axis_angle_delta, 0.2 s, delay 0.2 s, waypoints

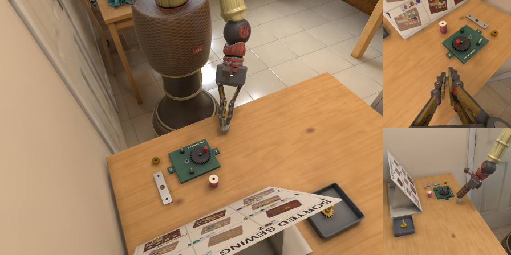R 643 -234 66, 34 -46 -82, -82 -57 -1, 5. Camera 1016 -604 714, -52 32 -79, 62 78 -9

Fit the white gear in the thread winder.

position: 0.8 -7.0 4.0; rotation: 0.01 0.00 -1.00 5.0; gripper: 0.0
